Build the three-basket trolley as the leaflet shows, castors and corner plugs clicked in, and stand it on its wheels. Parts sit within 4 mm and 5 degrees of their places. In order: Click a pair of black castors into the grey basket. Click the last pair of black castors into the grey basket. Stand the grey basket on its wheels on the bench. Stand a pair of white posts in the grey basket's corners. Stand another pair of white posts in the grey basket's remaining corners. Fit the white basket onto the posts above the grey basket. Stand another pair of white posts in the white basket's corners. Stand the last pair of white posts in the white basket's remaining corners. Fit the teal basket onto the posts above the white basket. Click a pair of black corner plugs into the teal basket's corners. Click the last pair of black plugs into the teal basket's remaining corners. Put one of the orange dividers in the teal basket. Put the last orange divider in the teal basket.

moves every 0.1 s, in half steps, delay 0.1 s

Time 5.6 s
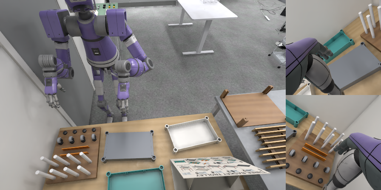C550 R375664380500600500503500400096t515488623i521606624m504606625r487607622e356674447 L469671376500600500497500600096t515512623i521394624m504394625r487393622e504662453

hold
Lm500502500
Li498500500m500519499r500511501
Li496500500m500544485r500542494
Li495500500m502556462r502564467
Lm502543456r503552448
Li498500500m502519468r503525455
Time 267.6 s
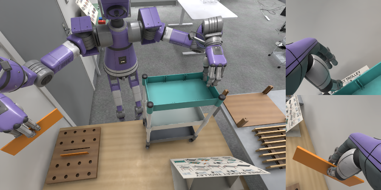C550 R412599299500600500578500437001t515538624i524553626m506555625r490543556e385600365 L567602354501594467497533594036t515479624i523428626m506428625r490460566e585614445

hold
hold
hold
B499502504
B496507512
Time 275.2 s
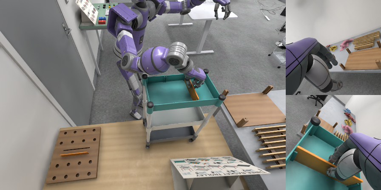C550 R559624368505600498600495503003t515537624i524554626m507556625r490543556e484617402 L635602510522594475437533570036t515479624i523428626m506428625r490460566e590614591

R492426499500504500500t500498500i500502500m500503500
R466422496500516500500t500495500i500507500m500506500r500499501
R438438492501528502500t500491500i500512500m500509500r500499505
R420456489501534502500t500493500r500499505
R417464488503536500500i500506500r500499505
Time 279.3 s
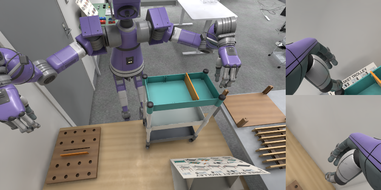C550 R408602307501600497549497413024t515527624i524567626m507566625r490540566e381609375 L579602352501594467497533594035t515479624i523428626m506428625r490460566e597614444

R483590511500508500500
R477616512502510500500
R477612512502510500500
R479612512500510500500
R481614514500510500500
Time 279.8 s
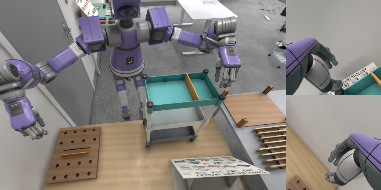C550 R404622309500600498543498410025t515527624i524567626m507566625r490540566e372619386 L579602352501594467497533594035t515479624i523428626m506428625r490460566e597614444

R481612514502510498500
R479612512502510498500
R479614512502510500500
R479616512502510500500e501554543
R481614514500510500500
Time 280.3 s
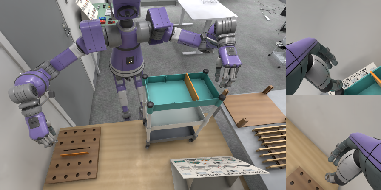C550 R399651312501600498535498406025t515526624i524567626m507566625r490540566e366629400 L579602352501594467497533594035t515479624i523428626m506428625r490460566e597614444

R481616514500510500500
R479612512500510502500
R479614512502510502500
R481616514502510500500
R481612512500510500500
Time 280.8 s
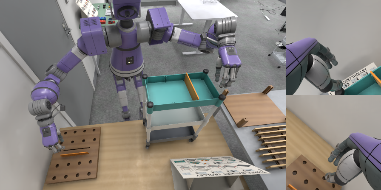C550 R394681315500600499526499404025t515526624i524567626m507566625r490540566e369642410 L579602352501594467497533594035t515479624i523428626m506428625r490460566e597614444

R481614512500510500500
R481612512500510502500
R479614514502510500500
R479614514502510500500
R479614512500510500500
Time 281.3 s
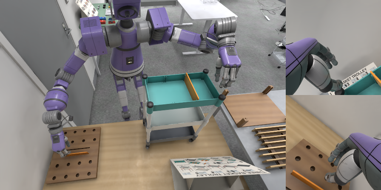C550 R389710319500600500518500402025t515526624i524567626m507566625r490540566e375653415 L579602352501594467497533594035t515479624i523428626m506428625r490460566e597614444

R483606511500510502500
R488568508
R496524501
hold
hold
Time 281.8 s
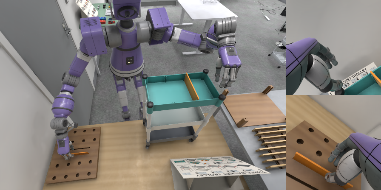C550 R385730321500600500512500401025t515526624i524567626m507566625r490540566e381659415 L579602352501594467497533594035t515479624i523428626m506428625r490460566e597614444

R500500500
hold
R500512500t500505500i499493500m500495500
R500532500
R502546502t500505500i500493499m500495500
R500540500t500505500i500493499m500495500
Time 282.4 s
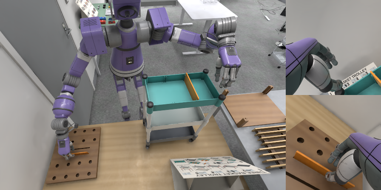C550 R385733321500600500512500401018t515530624i524562626m507563625r490540566e383659414 L579602352501594467497533594035t515479624i523428626m506428625r490460566e597614444

R500528500t500505500i500494500m500495500
R500514500t500505500i500495500m500495500
R500506500t500505500i500495500m500495500
Rt500505500i500498500m500495500
Rt499500500m500495500
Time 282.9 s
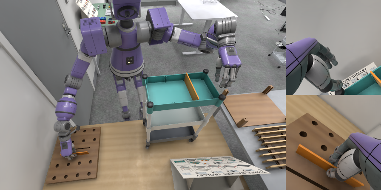C550 R385739321500600500512500401004t515536625i524555626m507556625r490540566e386661412 L579602352501594467497533594035t515479624i523428626m506428625r490460566e597614444

Rt500505498i499496498m499499498r500500499
Rt501509496i499494497m499497497r500500497
Rt501513495i498493497m499496497
Rt501511496r500500497
Rr500500497
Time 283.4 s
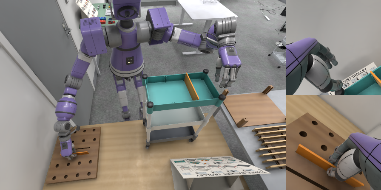C550 R385739321500600500512500401001t515538624i524554625m506554625r490540564e386661412 L579602352501594467497533594035t515479624i523428626m506428625r490460566e597614444

hold
Rr500500497
hold
Rr500501497
R502498502
hold
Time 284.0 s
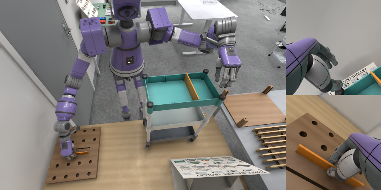C550 R385739321500600500512500401001t515538624i524554626m506554625r490541559e386661412 L579602352501594467497533594035t515479624i523428626m506428625r490460566e597614444

Rr500501498
hold
R500496500
R500476500
R502452500t501510497r500501499
R507428495500496500500
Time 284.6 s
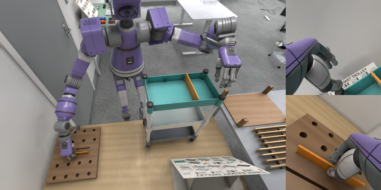C550 R385738321500600500512500401001t515538624i524554626m506554625r490542556e385660413 L579602352501594467497533594035t515479624i523428626m506428625r490460566e597614444

R514416491500492500500
R524402483500486500500
R530398482500484498500
R533394480500482498500
R533396480500482500500
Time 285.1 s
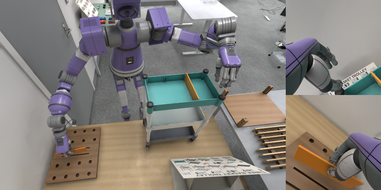C550 R390716318500600500520500402001t515538624i523553625m506554625r490543555e377654414 L579602352501594467497533594035t515479624i523428626m506428625r490460566e597614444

R533394478500482500500
R533394480500482498500
R533392480500482498500
R533394480500482500500
R533396480500482500500
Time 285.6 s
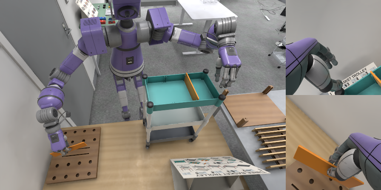C550 R398689313500600500535500406001t515538624i523553625m506554625r490543555e372645408 L579602352501594467497533594035t515479624i523428626m506428625r490460566e597614444

R533394480500482498500
R533394480502482498500
R533396480500482500500
R533394480500482500500
R532398482500482500500
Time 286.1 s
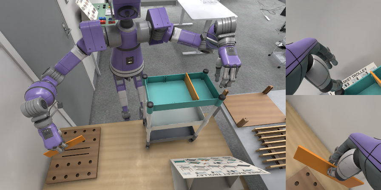C550 R407662308500600500549500413001t515538624i523553625m506554625r490543555e372635396 L579602352501594467497533594035t515479624i523428626m506428625r490460566e597614444

R533394480500482498500
R533396480500482498500
R533394480500482500500
R533396480500482500500
R533396480500482500500
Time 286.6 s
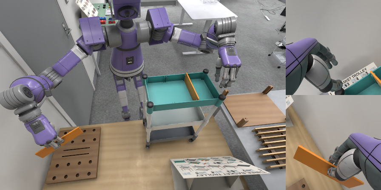C550 R415635304500600500563500422001t515538624i523553625m506554625r490543555e379625380 L579602352501594467497533594035t515479624i523428626m506428625r490460566e597614444

R533394480500482500500
R533394480498482500500
R535396481498484500500
R532396482500484500500
R530400484500484500500
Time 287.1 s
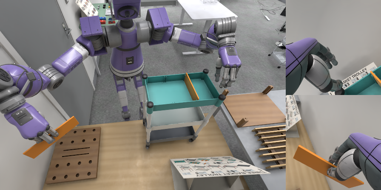C550 R423608299500600500574500433001t515538624i523553625m506554625r490543555e393608366 L579602352501594467497533594035t515479624i523428626m506428625r490460566e597614444

R520436490
R509474496498496502500
hold
hold
hold
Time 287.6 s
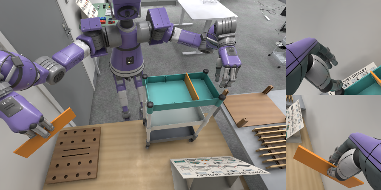C550 R427595296500600500579500439001t515538624i523553625m506554625r490543555e401595362 L579602352501594467497533594035t515479624i523428626m506428625r490460566e597614444

hold
R500500498
R500502498
hold
hold
hold
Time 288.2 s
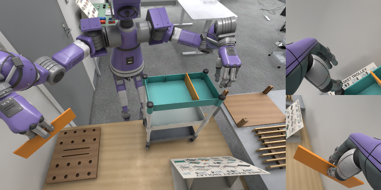C550 R427595296500600500579500439001t515538624i523553625m506554625r490543555e401596362 L579602352501594467497533594035t515479624i523428626m506428625r490460566e597614444

B498501503
B493503511
B485506524
B477509538
R502494507500500500500 B470511550
B463513560
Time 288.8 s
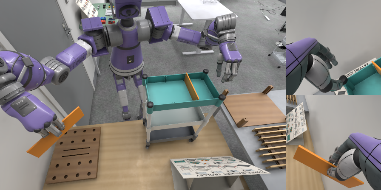C550 R437596298500600500583500444001t515538624i523553625m506554625r490543555e408596364 L586602364503595468492533594035t515479624i523428626m506428625r490460566e598614456

B458515567
B454516574
B453517578
B451517581
B450517582
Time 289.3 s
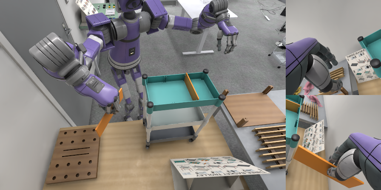C550 R477595318500600500594500465001t515538624i523553625m506554625r490543555e432595373 L605602417511594469469533589035t515479624i523428626m506428625r490460566e595614510

B453516577
R496500499 B456515572
B460514566
B466512557
B472511546
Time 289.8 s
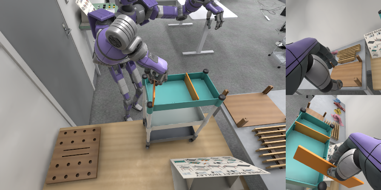C550 R513595349500600500600500492001t515538624i523553625m506554625r490543555e456595390 L610602479519594473446533578035t515479624i523428626m506428625r490460566e575614565

B479508534
B487505522
B495502509
hold
hold
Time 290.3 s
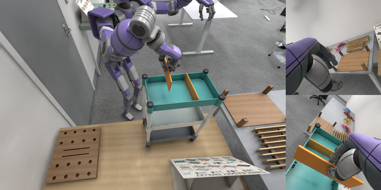C550 R525595365500600500600500503001t515538624i523553625m506554625r490543555e464595399 L607601505522594475438533571035t515479624i523428626m506428625r490460566e563614586

hold
hold
hold
hold
R503506500
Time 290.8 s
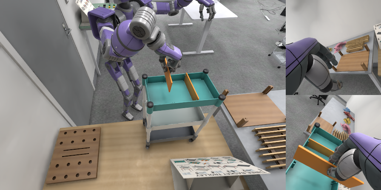C550 R526595364500600500600500503001t515538624i523553625m506554625r490543555e464595399 L608602504522594475438533571035t515479624i523428626m506428625r490460566e564614586

R513530500500496497500
R526556500502492496500
R530574499502490496500
R527572499502492496500
R516546500500496497500
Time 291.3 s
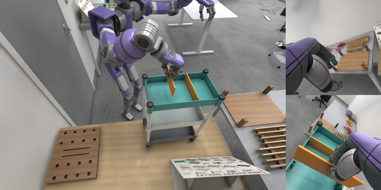C550 R530605364502600501600498507001t515538624i523553625m506554625r490543555e464602399 L608602504521594475438533571035t515479624i523428626m506428625r490460566e564614586

hold
hold
hold
hold
hold
hold
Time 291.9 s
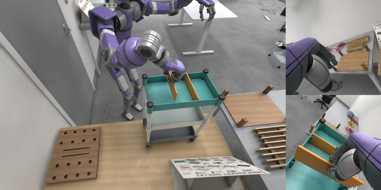C550 R532611364503600501600497509001t515538624i523553625m506554625r490543555e464606399 L608602504521594475438533571035t515479624i523428626m506428625r490460566e564614586

R499500498
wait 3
R500502500
R500506503499500498500
R500510503
R500510500
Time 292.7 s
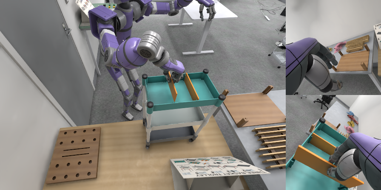C550 R532611364504600501600496509001t515538624i523553625m506554625r490543555e463607399 L608602504521594475438533571035t515479624i523428626m506428625r490460566e564614586

R502510499
R500510500
R500510500
R500508500
R500508500
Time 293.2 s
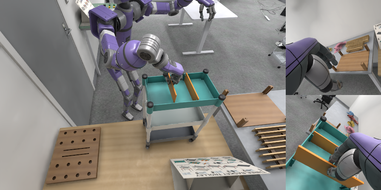C550 R532614364504600500600496509001t515538624i523553625m506554625r490543555e462609399 L608602504521594475438533571035t515479624i523428626m506428625r490460566e564614586

R500510500
R500508500
hold
hold
R500512500
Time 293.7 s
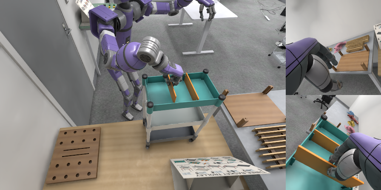C550 R532616364504600500600496509001t515538624i523553625m506554625r490543555e462610399 L608602504521594475438533571035t515479624i523428626m506428625r490460566e564614586

R500524500
R500530500
R500526500
R500524500
R500520500
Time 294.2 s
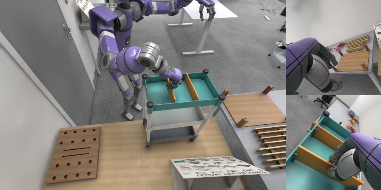C550 R532621364504600500600496509001t515538624i523553625m506554625r490543555e460613399 L608602504521594475438533571035t515479624i523428626m506428625r490460566e564614586

R500514500
R500508500
R500504500
hold
hold
R500500500t500507498i499495498m500497499
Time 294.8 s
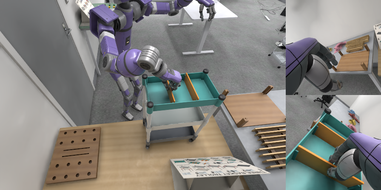C550 R532624364504600500600496509001t515538624i523553625m506554625r490543555e459616399 L608602504521594475438533571035t515479624i523428626m506428625r490460566e564614586

R500498500t500502499i500498499m500499499
Rt500499500i500501500m500501500
R500490500t500499500i500502500
R500458503500502500500t500498500i500502500m500502500
R496426508499504498500t500498500i500503500m500503500
R485424530497514493500t500495500i500507500m500506500r500499502
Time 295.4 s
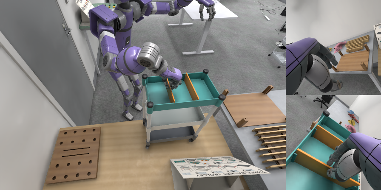C550 R532619364504600500600496508005t514536624i524555625m506556625r490543555e460614399 L608602504521594475438533571035t515479624i523428626m506428625r490460566e564614586

R475446551497524487500t500489500i500512500m500511500r500499505
R467466565496530483500t501485500i500516500m500515500r500498508
R466472569496530483500i500513500m500513500r500498507
R467478570496530483500r500499505
R468476572498530481500
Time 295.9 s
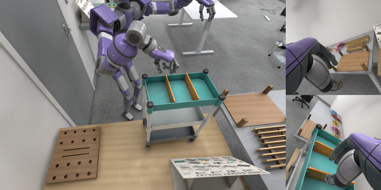C550 R525606378516599494598483487037t515521624i524573625m506573625r490540564e451618398 L608602504521594475438533571035t515479624i523428626m506428625r490460566e564614586

R468478572498530481500r500500502
R468478569496530483500
R468478569496532483500
R468478569496530483500e469486497
R468478569496530483500e462464492
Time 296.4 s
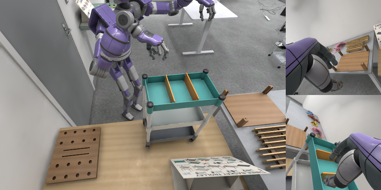C550 R518600396530594483586466462040t515519624i524574625m506574625r490540566e441623398 L608602504521594475438533571035t515479624i523428626m506428625r490460566e564614586

R472478564497528484500e468452489
R481486541498518488500e482466494
hold
R500500500503500500500
hold
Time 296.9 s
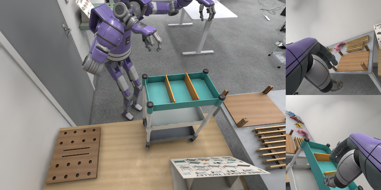C550 R513597406535590476575457449040t515519624i524574625m506574625r490540566e434615397 L608602504521594475438533571035t515479624i523428626m506428625r490460566e564614586

R500500500
hold
hold
R501500502
hold
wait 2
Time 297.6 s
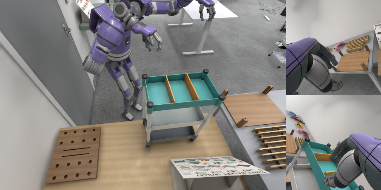C550 R513597406535591477575458449040t515519624i524574625m506574625r490540566e435615397 L608602504521594475438533571035t515479624i523428626m506428625r490460566e564614586

hold
hold
hold
hold
hold
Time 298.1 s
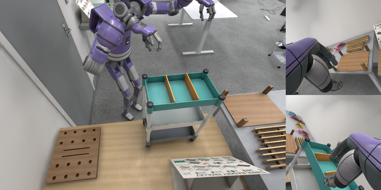C550 R513597406535591477575458449040t515519624i524574625m506574625r490540566e435615397 L608602504521594475438533571035t515479624i523428626m506428625r490460566e564614586

hold
hold
hold
hold
hold
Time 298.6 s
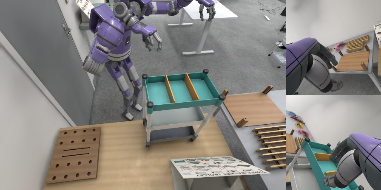C550 R513597406535591477575458449040t515519624i524574625m506574625r490540566e435615397 L608602504521594475438533571035t515479624i523428626m506428625r490460566e564614586

done
